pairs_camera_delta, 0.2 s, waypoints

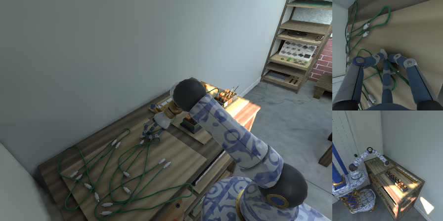R -94 123 911, -69 68 26, 66 44 61, 8, tips 0 -18 147, 8 5 147, -7 1 146. Base. Camera 1537, -3 -78 -63

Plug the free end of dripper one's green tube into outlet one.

position x=+0 y=+2 z=+1 rotation rx=+0.1 ry=+0.0 rz=+0.0 grip=-3 thumb thumb_x=+0 thumb_y=+2 thumb_z=-1 index index_x=-3 index_y=-2 index_z=-1 middle middle_x=+1 middle_y=+2 middle_z=+1 | base forward=+0 left=+0 turn_left=+0.0
